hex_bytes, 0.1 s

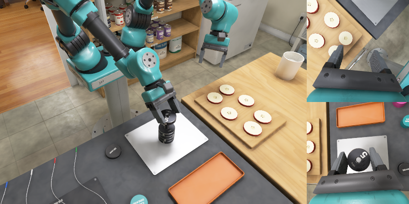R 49 544 486, 43 74 -51, -76 0 -64, 59. L 234 515 744, -21 84 -51, -93 0 38, 72. Camera 676, 0 71 71, 100 0 0

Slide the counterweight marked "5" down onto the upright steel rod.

7B47FC84C8008008008158008008008008008003C5
